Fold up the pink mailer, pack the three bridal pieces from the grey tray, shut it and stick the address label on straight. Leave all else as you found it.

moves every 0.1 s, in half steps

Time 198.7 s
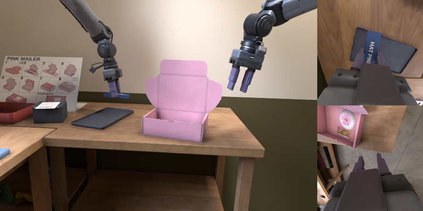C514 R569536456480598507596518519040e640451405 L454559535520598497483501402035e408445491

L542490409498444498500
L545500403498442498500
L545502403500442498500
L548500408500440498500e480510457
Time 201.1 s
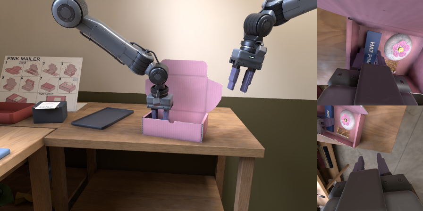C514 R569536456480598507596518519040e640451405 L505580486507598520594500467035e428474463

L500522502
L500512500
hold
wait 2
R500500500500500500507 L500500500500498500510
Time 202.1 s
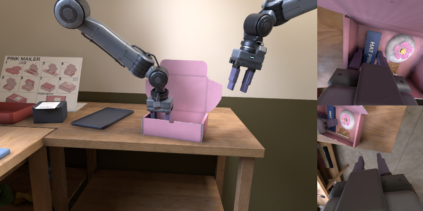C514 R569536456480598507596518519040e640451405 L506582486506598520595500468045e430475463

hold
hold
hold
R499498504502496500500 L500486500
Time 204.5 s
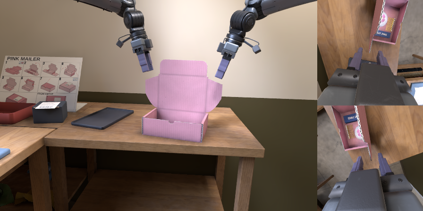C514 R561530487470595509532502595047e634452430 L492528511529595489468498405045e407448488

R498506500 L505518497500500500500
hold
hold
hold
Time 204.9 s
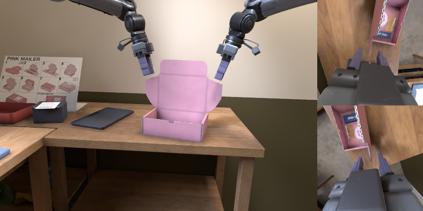C514 R560530487470595509532501595047e633453430 L492530510529595489468498405045e408449487

R496514501500500500475 L504514499500500500477
R491528502 L509528498
R491534502 L511534494
R491530502 L511530496
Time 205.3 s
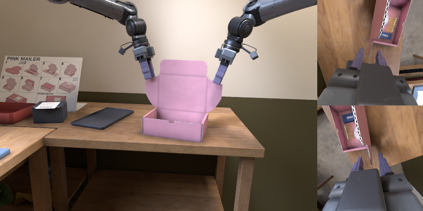C514 R559534487470595509532502595047e631455430 L494534510529595488467498405038e410451487

R496516501 L507518497
R500504500
hold
hold
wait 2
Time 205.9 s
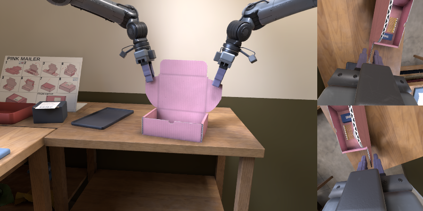C514 R558538487470595509532501595022e631456430 L495538509529595489468498405022e411452486

hold
R500500500500500500478 L500500500500500500478
hold
hold
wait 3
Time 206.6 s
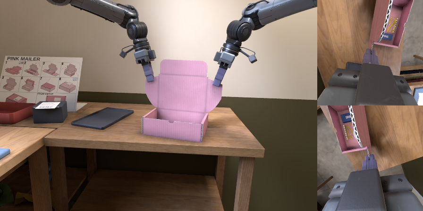C514 R558538487470595509532501595002e631456430 L495538509529595489468498405003e411452486

R498500500500504500500 L500500500500498500500
R497500495500518500500 L499500496500484500500
R494500491500532498500 L498500491502468500500
R492500488500544498500 L499500485502454500500
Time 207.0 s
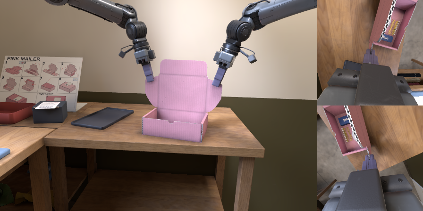C514 R558537487472595512541501591002e631457427 L495538509529595491476499403002e408452484

R490500488500554500500 L499500484500446500500
R488500487500558500500 L501500484500444500500
R486500489500558500500 L503500484500442500500
R486500491500558500500e482520480 L506500483500442500500
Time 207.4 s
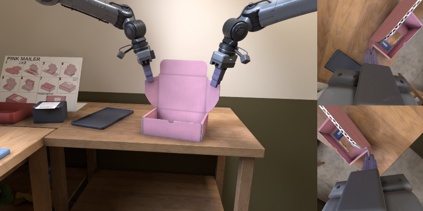C514 R556537484479595522574501567002e629460419 L494538505530595504516499401002e404454476

R485500493500558500500e479522483 L508500483500442500500
R483500492500556500500e471526482 L509500486500442500500
R483500494500556500500e463530480 L509500486500442500500
R482500496500558500500e457532481 L511500488500442500500
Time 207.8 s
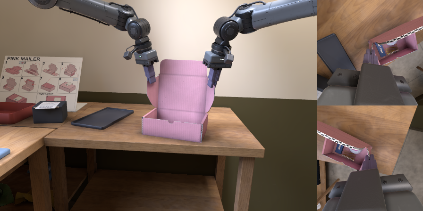C514 R553537482493595529597500524002e623466415 L496537501523595519563500422002e404458469

R482500498500558500500e453530482 L513500488500444500500
R484500501500556500500e452528484 L514500491500444500500
R483500503500556500500e453526490 L516500493500444500500
R485500505500556500500 L516500493500444500500
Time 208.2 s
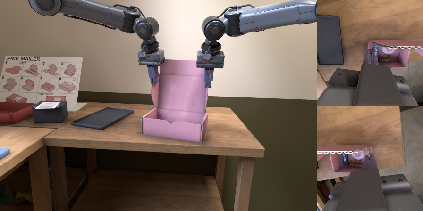C514 R549537482507595529598500479002e612473411 L499538499513596527590500457002e410465462

R486500507500554500500 L515500495500446500500
R487500505500546500500 L513500497500454500500
R491500504500534500500 L511500498500466500500
R493500503500520500500 L506500499500482500500
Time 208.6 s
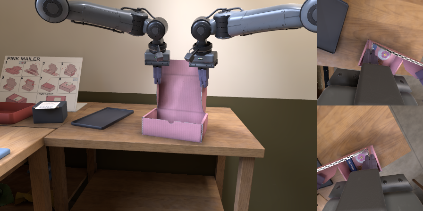C514 R546537483516596525586499449002e604476412 L501537498503596529599501488002e417471457

hold
hold
R500500500
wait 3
R500500502
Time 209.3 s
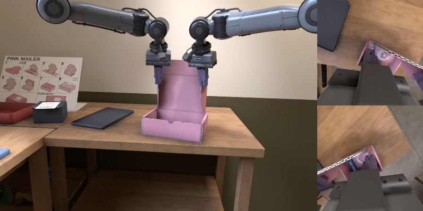C514 R546537483517596524583499444002e603477412 L502538498502596529600501493002e418471456

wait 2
R500500500
hold
R500500500502500500540 L500500500500500500540
L500498500
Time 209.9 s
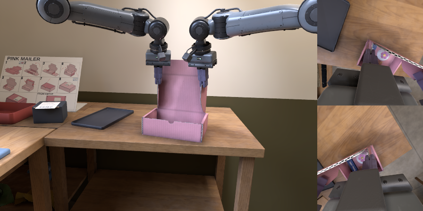C514 R546537483517595525583500444002e603477412 L502538498502595530600501493002e417471457

R500498500
L500498500
R496486497 L501486494
R494464491 L501464486
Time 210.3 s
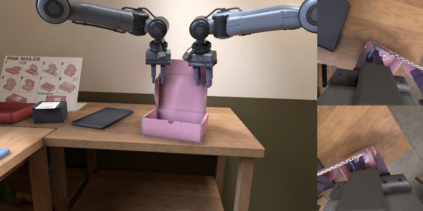C514 R546536483517595525583500444042e603477411 L502536498502595530600501492032e418471455

R500456490506488501500 L494458491503512495500
R515464495517466506500 L484466507512534484500
R523478505523454509500 L479478520512544480500
R527492508521456508500e631408568 L477494522510542482500e417416554
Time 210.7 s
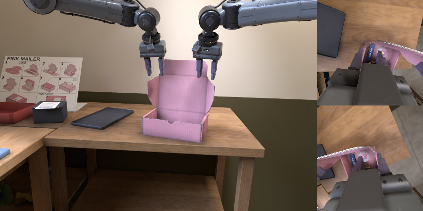C514 R548528482507592538593508463042e618469414 L499528499517593534596493472042e405461462

R529504500517460506500e613400567 L483504515510538482500e435430525
R529508498517458508500e590406537 L480504518512542480500
R536508504522450511500e575418493 L474504525515550477500
R540506504528444512500 L472506527516558475500
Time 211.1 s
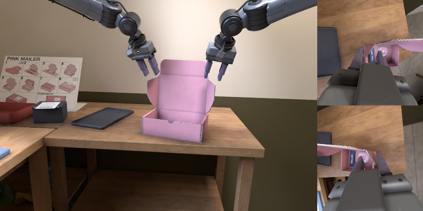C514 R554529482486586550599517498042e639449421 L495529503542585532579483441042e391446466

R540506502532440511500 L472508525516562473500
R534508505532438511500 L475510523518560473500
R527514506530440511500 L479514520518560473500
R521520506530440511500 L488520516516560473500
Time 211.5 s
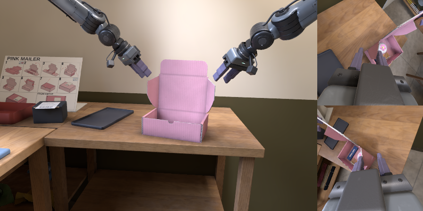C514 R562531483455571555587519546042e648438414 L489532508569570515539481410042e387438469

R513526507530438512500e502492521 L495526513516560473500
R509530506528440512500e492502537 L498530508516560475500
R503532507529442510500 L501532506516560475500
R499532506527446510500 L503532505516554475500
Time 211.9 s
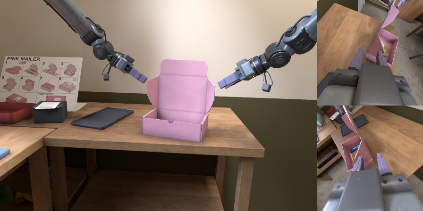C514 R564538484427554542555509583042e646439421 L489538510583555487491490401042e396444477

R501526504521456508500 L504526503512544480500
R502518502513470505500 L502516502507530487500
R500510500506486501500 L500508502503514495500
R498502500502496500500
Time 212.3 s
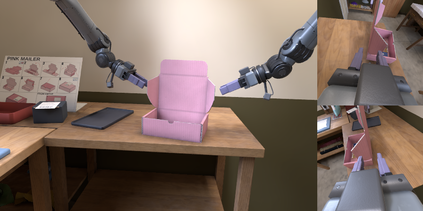C514 R564542485417547529533501594042e642442428 L489542511584546471468499405042e407448487

R498500498
hold
hold
R487500501 L513500497
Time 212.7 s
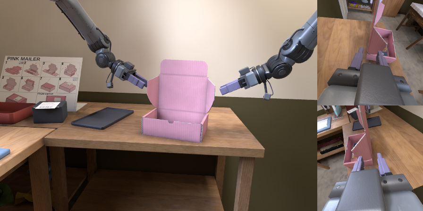C514 R564542485416547528533501595042e642442429 L489542511583547471468499405042e407448487

R474500505498502500500 L528500494500502502500
R470500508 L532500492
R474500509500502502500 L530498492498502500500
R471500504 L529500488
